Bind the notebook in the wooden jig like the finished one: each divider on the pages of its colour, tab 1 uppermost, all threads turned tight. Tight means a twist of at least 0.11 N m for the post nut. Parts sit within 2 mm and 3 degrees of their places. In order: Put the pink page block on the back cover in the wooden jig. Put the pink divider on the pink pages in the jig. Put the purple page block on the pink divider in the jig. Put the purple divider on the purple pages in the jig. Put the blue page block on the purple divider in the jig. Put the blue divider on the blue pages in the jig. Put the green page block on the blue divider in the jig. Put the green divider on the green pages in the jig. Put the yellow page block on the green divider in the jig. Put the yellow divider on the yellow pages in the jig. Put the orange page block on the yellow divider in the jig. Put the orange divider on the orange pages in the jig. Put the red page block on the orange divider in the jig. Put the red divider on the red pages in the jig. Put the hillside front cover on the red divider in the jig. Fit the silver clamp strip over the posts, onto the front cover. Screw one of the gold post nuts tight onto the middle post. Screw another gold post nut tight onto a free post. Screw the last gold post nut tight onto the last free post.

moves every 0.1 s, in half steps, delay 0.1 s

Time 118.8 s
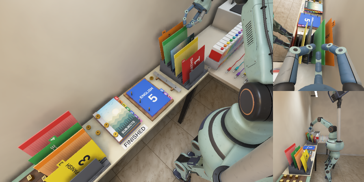C554 R564632452440565453453520586019t500483646i515509646m485509647e597564397

R501534544518486501500
R502538523512492501500
R502536509i501499500m497501501
R502534501m491503504
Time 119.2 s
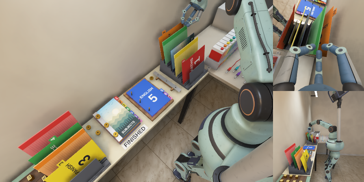C554 R564637460444570455445510583014t500483646i515509646m493506643e596577403

R501524498m491503504
R501508498m497501501
R501504498
Rm501500499
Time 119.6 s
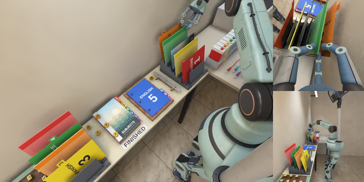C554 R564641460444570455445509583020t500483646i515509646m484509647e596579403

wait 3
Rt500504500i496498500m504498500
hold
Rt500504500m504498500
Rt500504500i496498500m504498500
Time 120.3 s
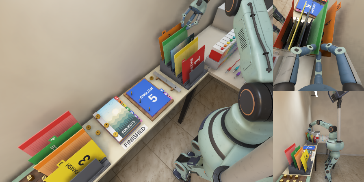C554 R564642460444570455445509583015t500485646i514508646m487508646e596579403

Rt500504500i496498500m504498500
Rt500504500i496498500m504497500
Rt500499500i501500500m504497500
Rm505496500
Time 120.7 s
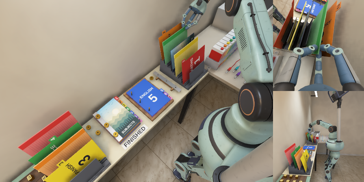C554 R564642460444570455445509583006t500489647i510506647m491506647e596579403

Rt500507497i492495496m507495495
Rt500520489i477486484m521487482
Rt500530480i466480470m531481468
Rt500532477i466479465m534479464
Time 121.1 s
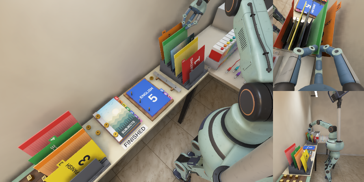C554 R564642460444570455445509583001t500490646i507505645m495504646e596579403

R500496500
R498488501t500530478
R489474501i467479466
R482460497499500502500
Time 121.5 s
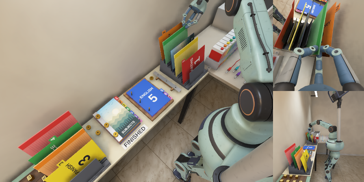C554 R564641460444570455445510583000t500492645i505505645m496505645e596578403

R472452488497502505500
R459448475491504512500
R443454458485508517500
R431468440480512520500
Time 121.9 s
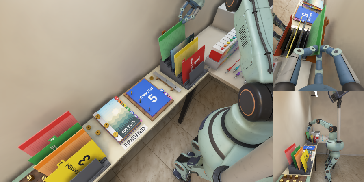C554 R558631457441566453445510583000t500492645i505505645m496505645e594572401

R427484425477516523500
R429498415473522524500
R440506408470526519500
R451514402467526516500
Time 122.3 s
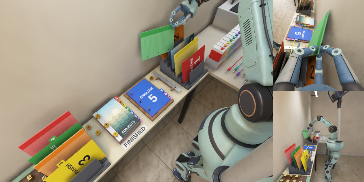C554 R542626441426548452454517587000t500492645i505505645m496504645e590558393

R464520400463528513500
R479524399463528509500
R493528401461528506500
R502532407462528504500
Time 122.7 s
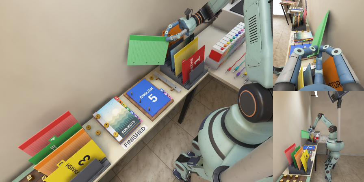C554 R533630417412527460472539588000t500491645i506504645m496504645e588548386

R504536412462526502500
R505540417460526502500
R508542423458526501500
R508544432460524502500
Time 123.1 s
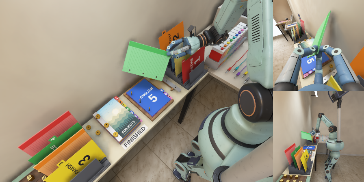C554 R534638398405515474489563577000t500491645i506504645m496504645e590546384

R507548436460524502500
R503552441460524502500
R503554443458524501500
R502556447458524501500
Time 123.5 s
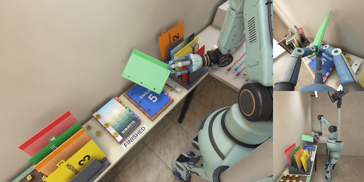C554 R535648385401508489501584555000t500491645i506504645m496504645e593554391

R503560451460524502500
R502568453462524502500
R501570457465520501500
R499566465471516501500
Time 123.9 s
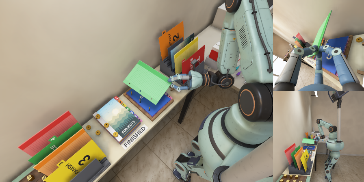C554 R535660376400506504507595530000t500491645i506504645m496504645e594574401

R499554473477514500500
R500540484485508500500
R501526490492504500500
hold
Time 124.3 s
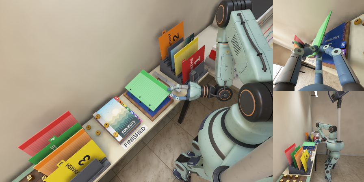C554 R536673370401508513509599511000t500491645i506504645m496504645e594592406

hold
hold
R500506500499502502500
R501514498499504504500
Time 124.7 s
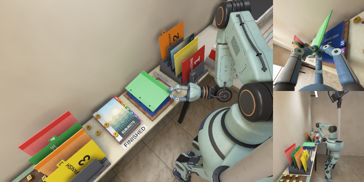C554 R536673369401508513509599510000t500491645i506504645m496504645e594594406

R501518498497504503500
R501516498
R500510500499502502500
hold
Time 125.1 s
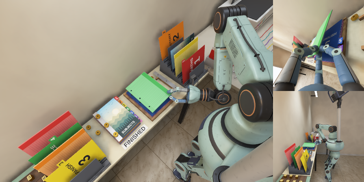C554 R536677369401507516508599508000t500491645i506504645m496504645e593600407

R500500500
hold
hold
R500502500
R500506500
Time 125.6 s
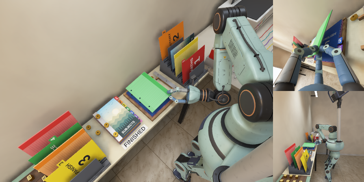C554 R536677369402506516508599508000t500491645i506504645m496504645e593601407

R501508498
R501510498
R500512500
R500514500
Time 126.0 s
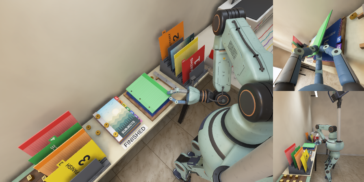C554 R536679369402506516508599508000t500491645i506504645m496504645e593603407

R500518500
R500522500
R500518500
R500514500
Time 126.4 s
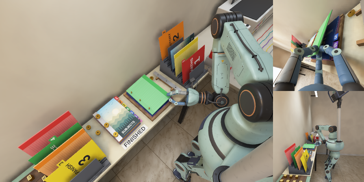C554 R536683369401506516507599508000t500491645i506504645m496504645e593607407

hold
R500502500
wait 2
Rt500516490i481488485m519488485
Rt500500499i499500500m501500500
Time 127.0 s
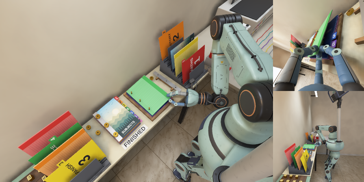C554 R536685369402506516508599508000t500491645i506504645m496504645e593609407

Rt500498500i502501500m498501500
Rt500497500i503502500m497502500
Rt500494500i505503500m493504500
Rt500493500i506502501m493503501
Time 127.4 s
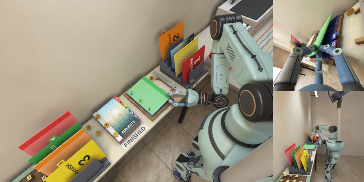C554 R536685369401506516507599508005t500488646i508506645m493506646e593609407

Rt500497500i505502501m493502501
Ri504501501
hold
Rm498500500
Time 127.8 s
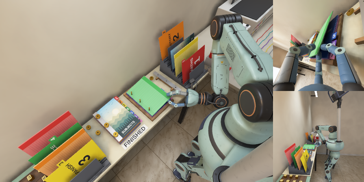C554 R536685369401506516507599508018t500483646i514509646m486509646e593609407

R514496495501498498500
R537490487504494499500
R539478479511488499500m499499500
R514468477519480497500
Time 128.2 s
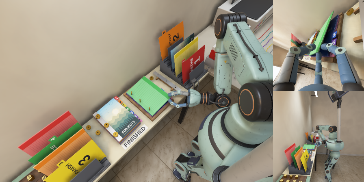C554 R539684368401506514508599510019t500483646i515509647m484510647e600607407

R476458473526474495500m500499500
R437450471531468494500m501500500
R413446469535466495500
R401446468536466495500
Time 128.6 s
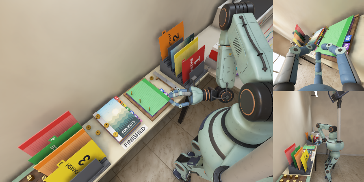C554 R535675361400509497508595529019t500483646i515509647m484509646e594594406

R396448464536468495500
R390446463538468496500
R388448462538468496500
R388450460536470495500
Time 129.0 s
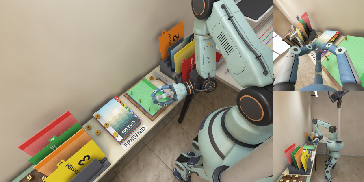C554 R513663353404517476500583556019t500483646i515509647m485509646e560570393

R391450459536472495500
R391450459536472495500
R387448458538470496500
R387450458538472496500
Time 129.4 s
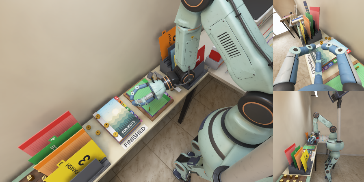C554 R489653343413529461488564576019t500483646i515509647m485509646e545548367

R387452458536472495500
R388454456537472493500
R388458456539472494500
R386462453538470496500
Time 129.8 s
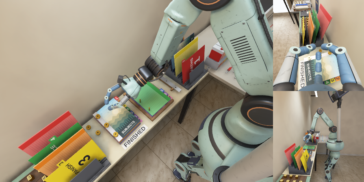C554 R465643333424545453471542586019t500483646i515509647m485509646e544536346

R390476453536472495500
R399492453535474495500
R420512456528478497500
R443530464521484497500
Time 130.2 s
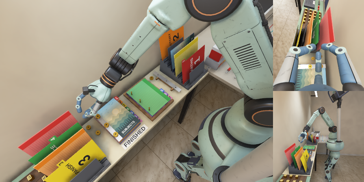C554 R444638323435559452455522587019t500483646i515509647m485509646e538536336

R468538473513490499500
R488536482506496500500
R498530491
R503518497
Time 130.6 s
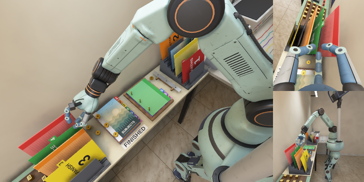C554 R434646315442567453446510583019t500483646i515509647m485509646e530542333

R502510499
hold
hold
hold
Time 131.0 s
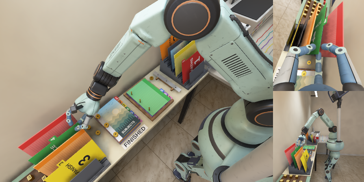C554 R434648315442567454446510583019t500483646i515509647m485509646e529543333

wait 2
Rt500504500i496498500m504498500
hold
Rt500504501i496497500m504497500
Rt500504501i496497500m504497500
Rt500504500i496497500m504497500
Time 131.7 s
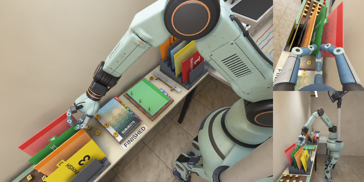C554 R434648315442567454446510583010t500487647i511506647m489506647e529543333

Rt500506500i495497500m505498500
Rt500501500i495497500m505497500
Ri495497499m505497499
Rt500513492i484491489m515491489
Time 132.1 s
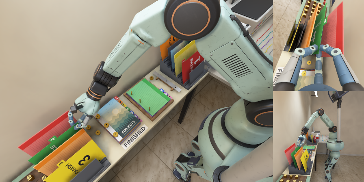C554 R434648315442567454446510583003t500490648i508505648m492505648e529543333

Rt500526483i472483474m528484474
Rt500533475i464479460m535479461
Ri465480462m534480463
R499496502t500530477i466480463m534480464
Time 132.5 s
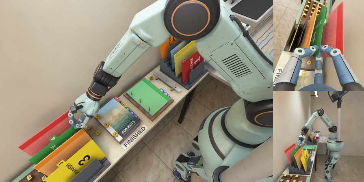C554 R434648315442567454446510583000t500493645i505503646m495503645e529543333

R498486506
R501474511
R506460518
R517452531499502502500
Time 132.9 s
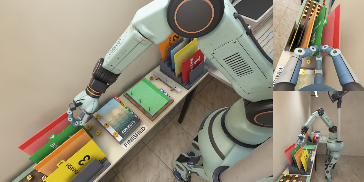C554 R434644316442567454446511583000t500493645i505504646m495504645e531542333

R531452547497502505500
R550460561494502507500
R568476572492502506500
R583490578492504506500
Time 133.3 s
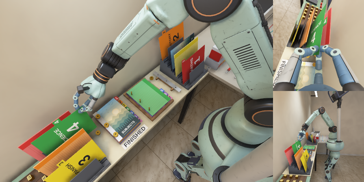C554 R440636325439564453446511584000t500493645i505504646m495504645e539535336

R590504582490506508500
R593514580486508507500
R596520577482512506500
R596524569478518505500
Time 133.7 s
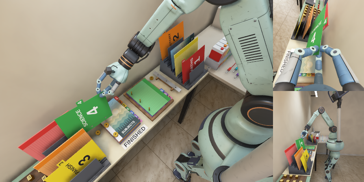C554 R459635343434556451449515585000t500493645i505504646m495504645e548532345

R594526558474524504500
R590528544468528504500
R586532533466530503500t500530478
R580532525464530503500
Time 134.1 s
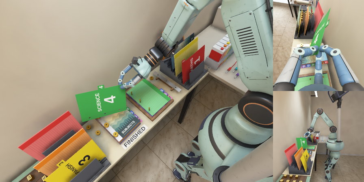C554 R482641357422542454466534588000t500493645i505503646m495503645e555534357

R576530518464530503500
R573530513462532502500
R569530512462532502500
R567532512462530502500
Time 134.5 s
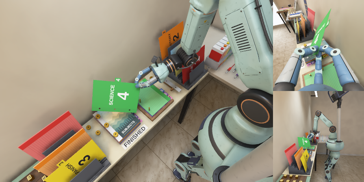C554 R498647361411529465486557581000t500493645i505503646m495503645e559541370

R565534511464530503500
R565536513464530505500
R564536515462528504500
R564538517462528504500
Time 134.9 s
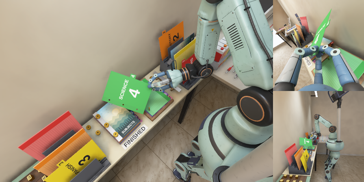C554 R512654365404518479501577563000t500493645i505503646m495503645e565554385

R562540516462528504500
R560544514462530502500
R559546513462530502500
R554546508465528501500
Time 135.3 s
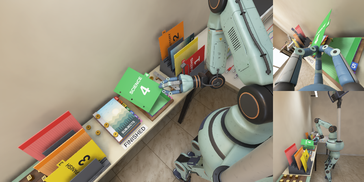C554 R526663369401512497510592537000t500493645i505503646m495503645e578571398

R545544503471524501500
R533536500480520499500
R523528500486514498500
R511518499492508498500
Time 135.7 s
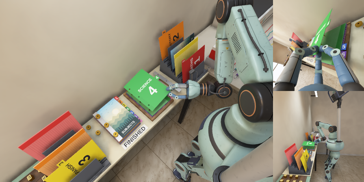C554 R535671370402513512515598516000t500493645i505503646m495503645e591586405

R504508499
hold
hold
R500508500498500501500
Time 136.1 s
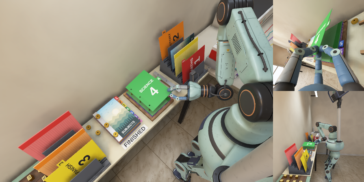C554 R536673370402514514516598513000t500493645i505503646m495503645e593589406

R501518498497500503500
R501520498497500505500
R500518500497500505500
R500512500
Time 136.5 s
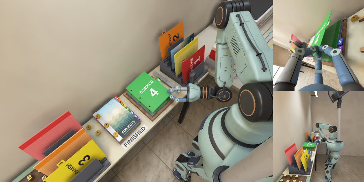C554 R536676370402511514513599511000t500493645i505503646m495503645e593594406

hold
hold
R500506500
R500510500
R500512500
